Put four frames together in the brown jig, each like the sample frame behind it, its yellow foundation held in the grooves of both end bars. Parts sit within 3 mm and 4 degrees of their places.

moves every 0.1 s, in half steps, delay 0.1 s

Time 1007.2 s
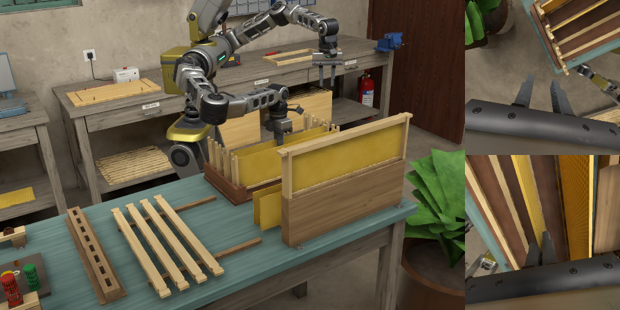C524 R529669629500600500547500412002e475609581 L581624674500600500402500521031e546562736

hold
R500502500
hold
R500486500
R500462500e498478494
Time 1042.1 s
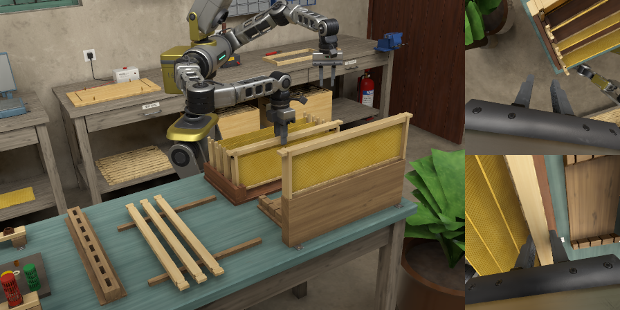C524 R529655613500600500547500412025e466599577 L581624673500600500402500521031e546561736

R500516500
R500510500
hold
hold
R500502500500500500519
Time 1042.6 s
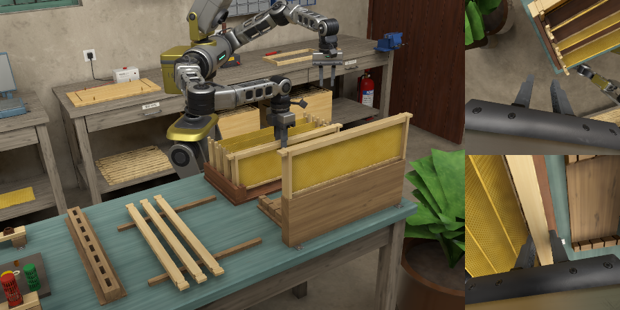C524 R529657613500600500547500412025e466599578 L581624674500600500402500521031e546561736

hold
hold
hold
R500486500
R500464500
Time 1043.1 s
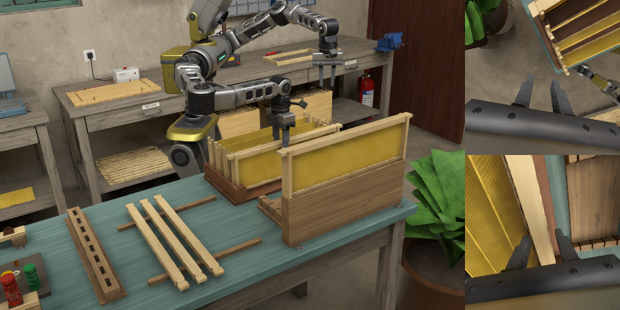C524 R529657613500600500547500412044e466599578 L581624673500600500402499521031e546561736

R485450487500504498500
R456454468500512500500
R430466450500522500500
R421476442500528500500
R417482438500532500500
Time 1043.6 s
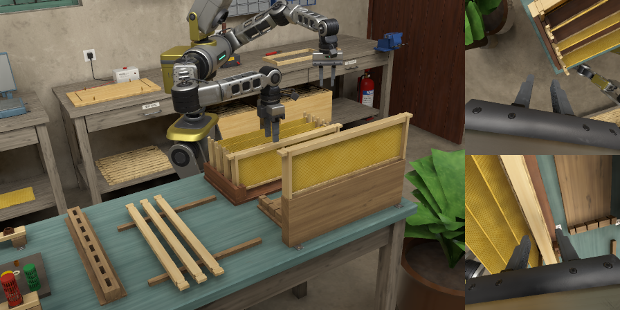C524 R516646603501600500534499406044e449596576 L581624673499600500402499521031e546561736

R415488438500534502500
R413492438500534502500
R415496438500536500500
R417500438500536500500e404498529
R419504438500536500500e414502536
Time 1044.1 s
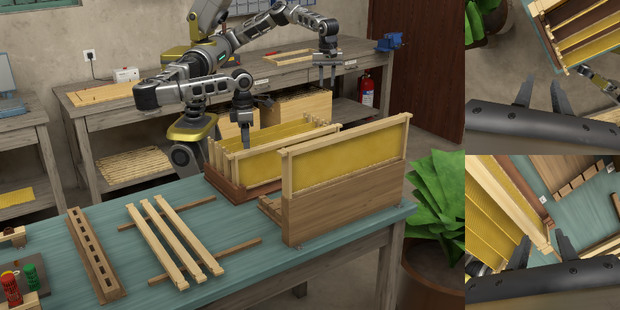C524 R493644586501600500501500400044e421594581 L581624674499600500402499521031e546561736

R419508438500536502500e422502538
R421512436500536502500e432498539
R423516436500536500500e444498537
R425520438500536500500e448496537
R425522438500536500500e460498532
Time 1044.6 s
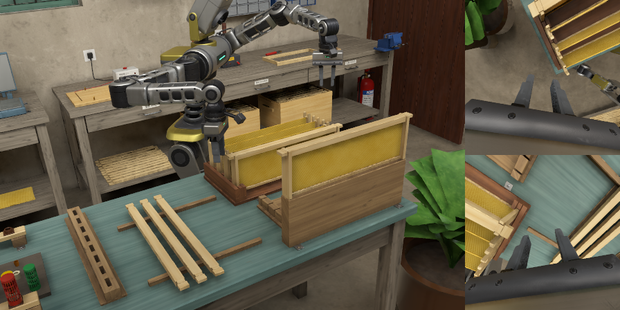C524 R472648569501600500468500405044e403594592 L581623673500600500402500521031e546561736

R425522436500538502500e467498528
R427522434498538500500e473500525
R427524434498536500500e479502519
R425524432500536500500
R425524430500536500500
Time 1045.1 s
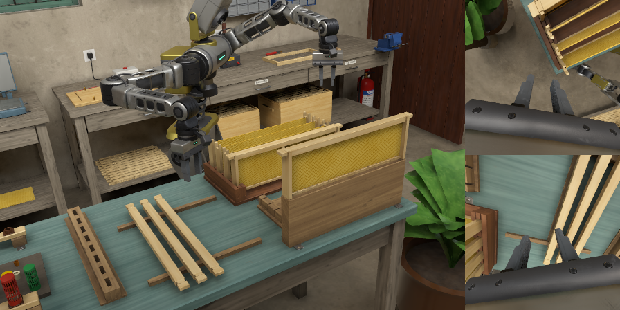C524 R452654551501600500437500422044e396594598 L581623674500600500402500521031e546561736

R423524430500534502500
R423524430500534502500e504510494
R425522432498532500500
R427520432498530500500
R437518443500526500500
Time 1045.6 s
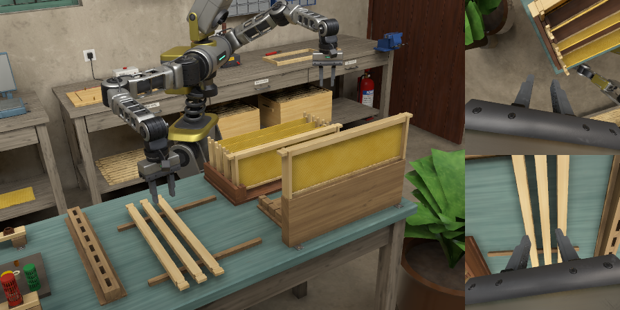C524 R431660533501600500416501446044e398595596 L581624673500600500402500521031e546561736

R454514460500518502500
R475506477498510502500
R490502492
hold
hold
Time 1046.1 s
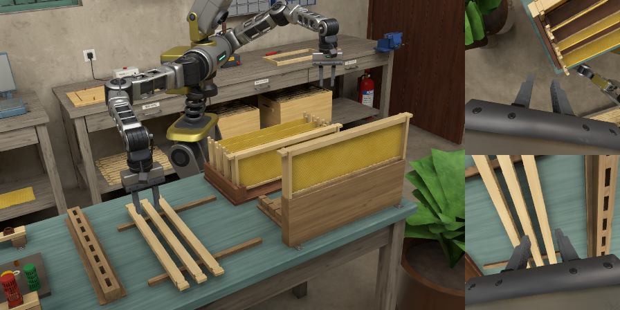C524 R424662527500600500412500453044e400595594 L581624674500600500402500521031e546561736

hold
R500526498
R500556498e508518492 Le500500500
R500578500e512522491
R500588500e517524489
R500586500
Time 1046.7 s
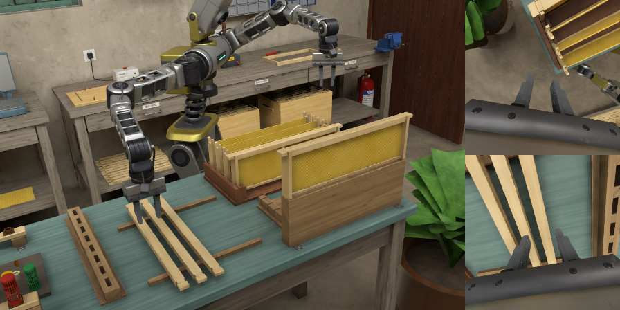C524 R424675527500600500412500453044e403600592 L581623673500600500402500521031e546561736

R502578500
R500558500
R500538498
R500522500
R500510500
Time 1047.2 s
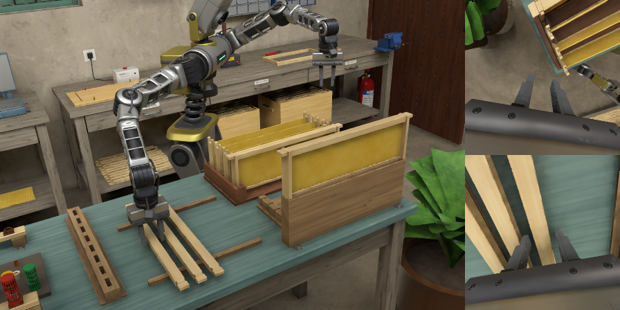C524 R424692527500600500412500453044e408603589 L581624673500600500402500521031e546561736

R500504500
hold
hold
R500500500500500500460
R500500500500500500460
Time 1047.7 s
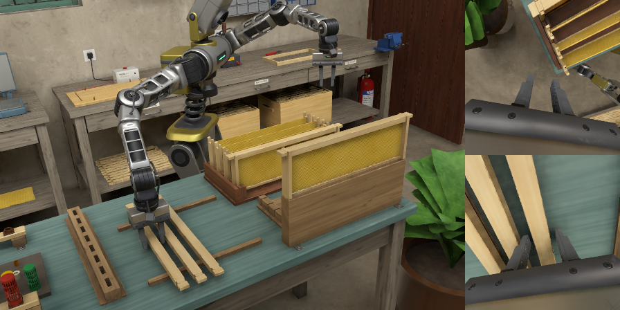C524 R424693527500600499412500453044e408603588 L581624674500600500402500521031e546561736

R500500500500500500460
R500498500500500500490
R500498500500500500490
R500500500500500500490
hold
R500500500
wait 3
R502474502
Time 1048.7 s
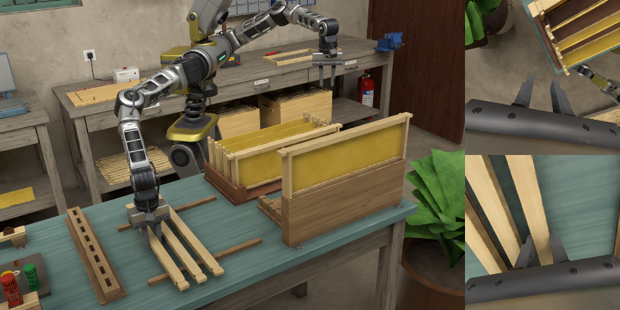C524 R424693527500600499412500453025e408603588 L581624673500600500402500521031e546561736

R508448508500498500500
R526436533502490500500e461480528
R547436554500480500500e456480532
R559436563500474500500e460478532
R563436567500470500500e471480525
